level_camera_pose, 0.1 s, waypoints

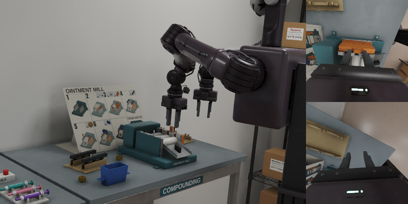R 277 398 2066, 0 100 0, 97 0 -24, 40. L 118 410 1859, 1 100 1, 72 0 -69, 36. Base. Camera 549, 1 17 99, 100 -8 0
R569599767500600500597500476040 L530602715501600501572500431036 B500500500

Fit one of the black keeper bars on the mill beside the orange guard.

R569600767500600500597500476040 L524596710500600501586500450036
